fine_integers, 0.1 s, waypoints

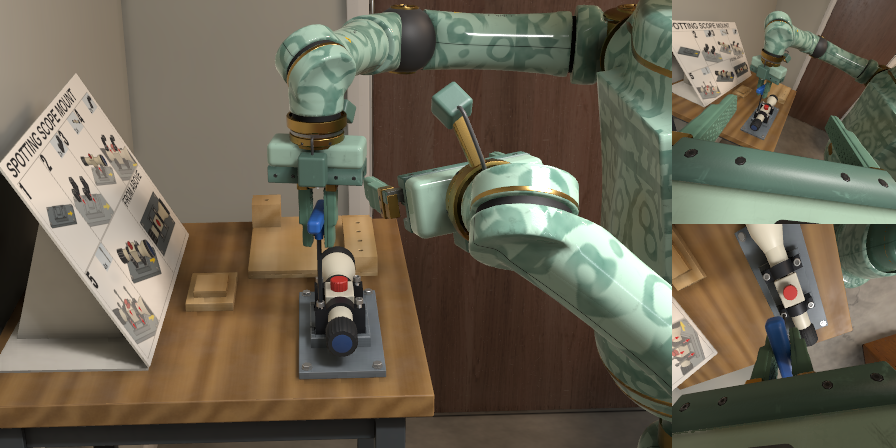R 502 -6 153, 0 0 -100, -99 17 0, 15. L 396 285 327, 19 -96 -18, -97 -21 10, 110. Base. Camera 510 1241 666, -2 -93 -37, -100 3 -1
50235,-564,15260,20204,-24045,23,1484,39606,28510,32667,15436,-11347,11816,11000,0,0,0

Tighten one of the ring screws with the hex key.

50235,-564,15860,21231,-23137,20,0,39592,28479,32667,15452,-11355,11832,11000,-1,1,-1
